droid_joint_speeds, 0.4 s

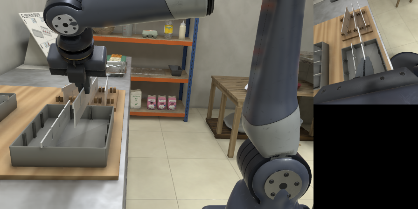R joints 7 15 85 -39 78 -89, 448 -186 142, 0 -62 -79, -100 1 0, 2. Torso joints 293. Base. Camera 347 441 329, -11 -94 -33, -99 9 7

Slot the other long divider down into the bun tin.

[-0.06, 0.02, 0.09, -0.01, -0.05, 0.11, 1.00, 0.000, 0.000, 0.000, 0.000]
